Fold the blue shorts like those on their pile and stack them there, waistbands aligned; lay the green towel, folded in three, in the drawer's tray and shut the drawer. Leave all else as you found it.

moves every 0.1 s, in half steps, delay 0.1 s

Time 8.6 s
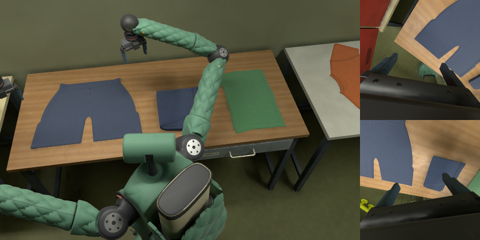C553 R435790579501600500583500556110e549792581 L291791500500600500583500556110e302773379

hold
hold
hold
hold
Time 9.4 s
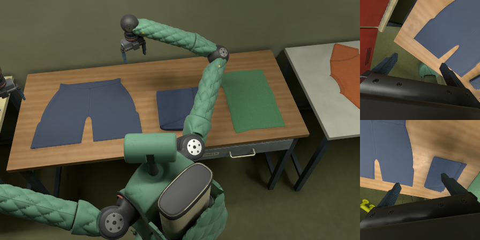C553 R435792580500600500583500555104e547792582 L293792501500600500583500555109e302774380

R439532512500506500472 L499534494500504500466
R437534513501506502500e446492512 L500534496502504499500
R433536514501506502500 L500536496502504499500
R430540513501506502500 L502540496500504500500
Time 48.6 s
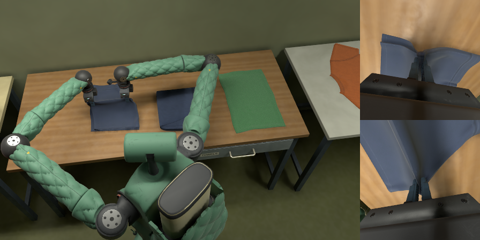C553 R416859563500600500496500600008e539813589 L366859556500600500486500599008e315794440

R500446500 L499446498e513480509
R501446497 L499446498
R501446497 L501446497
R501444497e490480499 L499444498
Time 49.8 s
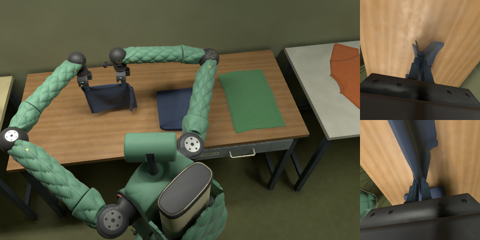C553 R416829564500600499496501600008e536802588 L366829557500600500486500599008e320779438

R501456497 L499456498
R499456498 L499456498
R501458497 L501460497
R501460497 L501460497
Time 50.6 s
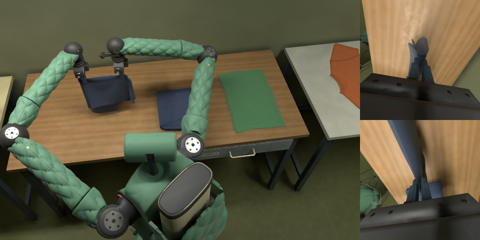C553 R416813564500600499496501600008e533796587 L366813557500600500486500599008e323773438

hold
hold
L499498498
hold
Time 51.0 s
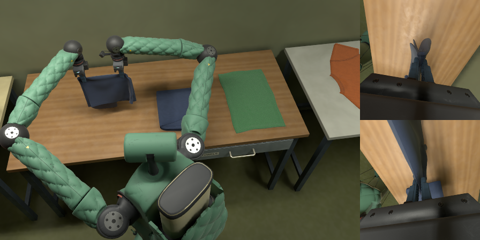C553 R416811564500600499496501600008e533795587 L365810557500600500486500599008e324772438

hold
hold
hold
hold
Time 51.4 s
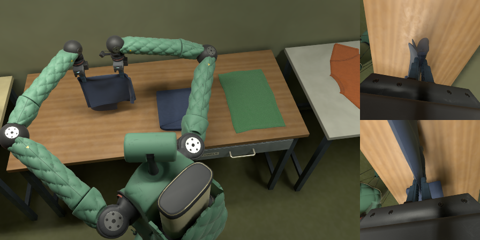C553 R416811564500600499496501600008e533795587 L365811557500600500486500599008e324772438

hold
hold
hold
hold
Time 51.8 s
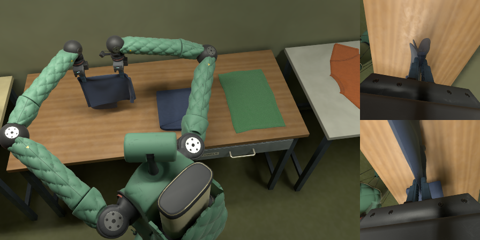C553 R416811564500600499496501600008e533795587 L365811557500600500486500599008e324772438

hold
hold
hold
hold
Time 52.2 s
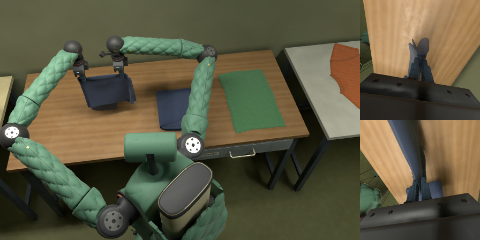C553 R416811564500600499496501600008e533795587 L365811557500600500486500599008e324772438

hold
hold
hold
hold
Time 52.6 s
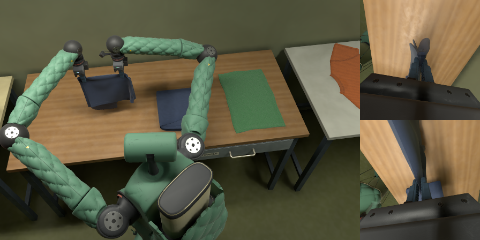C553 R416811564500600499496501600008e533795587 L365811557500600500486500599008e324772438

hold
hold
hold
hold
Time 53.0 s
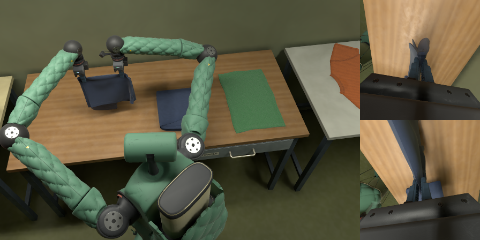C553 R416811564500600499496501600008e533795587 L365811557500600500486500599008e324772438

hold
hold
hold
hold
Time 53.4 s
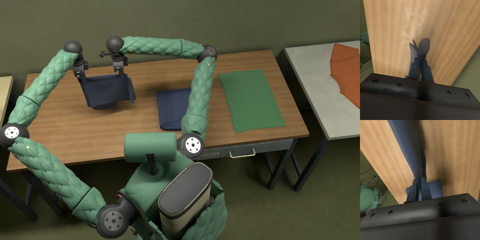C553 R416811564500600499496501600008e533795587 L365811557500600500486500599008e324772438

hold
hold
hold
hold
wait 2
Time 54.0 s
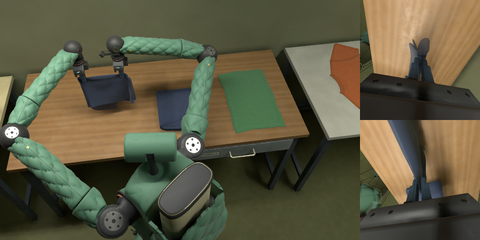C553 R416811564500600499496501600008e533795587 L365811557500600500486500599008e324772438

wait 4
R500492496502506499500 L498492504500504500500
R499490494503512501500 L497490511500510500500
R499490491503516501500 L496490517500514500500
R498490489500516500500 L494490520501516502500
R495490489500518500500 L493490523501518502500
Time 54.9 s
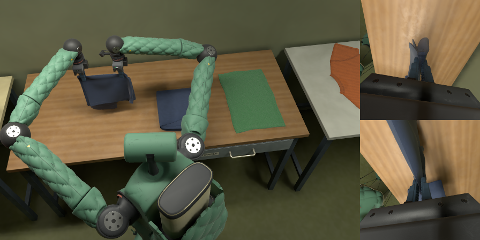C553 R416810564500600500502500600008e533794586 L365810559500600500491500600008e325772440

R494490490500520500500 L493490523500520500500
R494490490500522500500 L494490525500522500500
R493488488500522500500 L494490528501522502500
R492488486502524499500 L496490528501522502500
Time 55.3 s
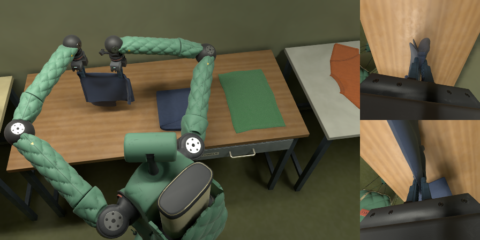C553 R414809562500600500517500599008e531793586 L363808565500600500506500600008e328774445

R490488488502524499500e486488500 L497490530500524500500e530510540
R490490488500524500500e486488500 L496490528500524500500
R490490488500522500500e484492501 L498490527501524502500
R488490489500522500500e482494502 L498490527501522502500
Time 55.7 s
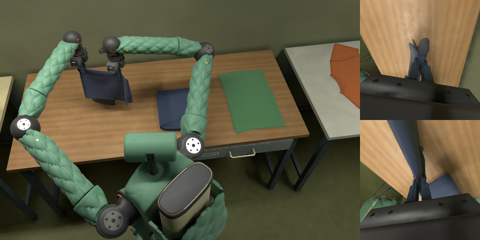C553 R413807561500600501531499595008e529790586 L363807571500600500520500598008e332774450

R488490489500522500500 L500490526501522502500
R489490490500520500500 L499490522500520500500
R489490490500516500500 L502492518500518500500
R490492492500514500500 L501492516501514502500
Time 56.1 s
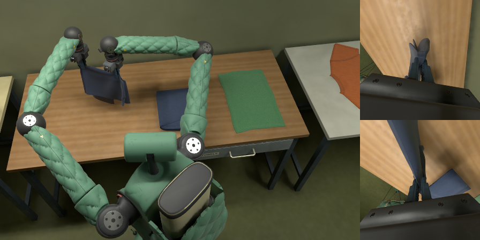C553 R410806559500600501547499588008e526788586 L362806578500600500537500593008e336775456

R493492493500512500500 L500492512501512502500
R497494495500508500500 L501492506
hold
hold
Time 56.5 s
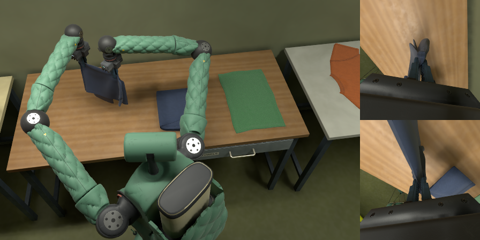C553 R408805558500600500554500584008e525786586 L363805581499600500544501590008e339775459

L500496496
hold
L500496496500502500500
R501496494
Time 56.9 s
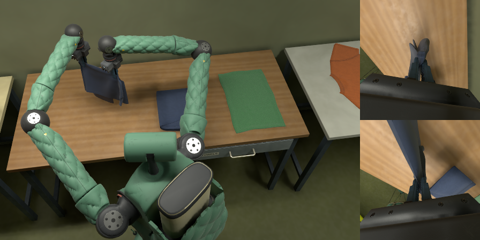C553 R408805558500600500555500584008e525786586 L363805581499600500544500590008e339775459

hold
hold
hold
hold
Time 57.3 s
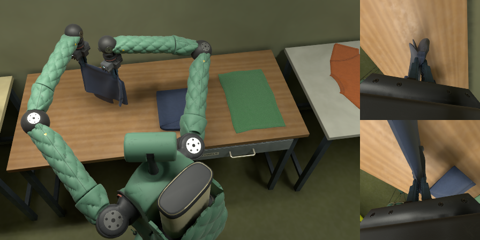C553 R408805558500600500555500584008e525786586 L363805581499600500545501589008e339775459

hold
B500500496
B500501488
B501503478
B502505468
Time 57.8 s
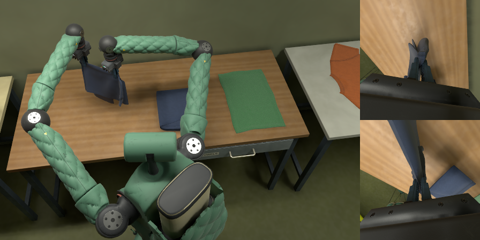C553 R410805559500600500556499583008e527786585 L365805582500600500546500589008e340775460

B502506457
B502507448
B502508441
B503509434
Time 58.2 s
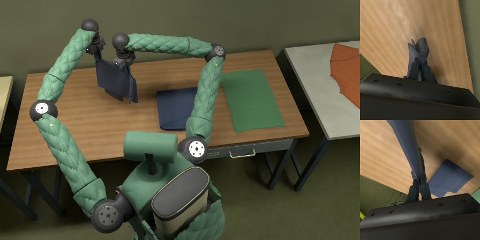C553 R427805564500600500565500576008e546787577 L385805593500600500556501583008e346775475

B503510428
B504510422
B504511418
B504511417
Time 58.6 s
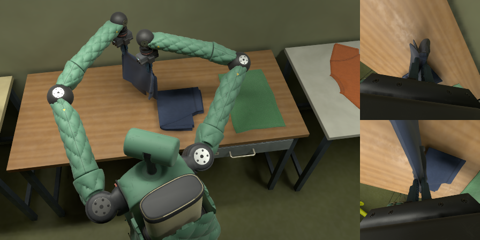C553 R453805569500600500577500563007e577786557 L416805605499600500570501572008e360775499

B503511416
B504511416
B504511418
B504511420
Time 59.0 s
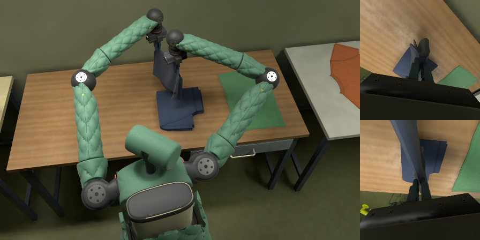C553 R489805568500600500590500543007e607786527 L463805612499600500585501553008e382775522

B503510423
B503509431
B503508437
B502507446
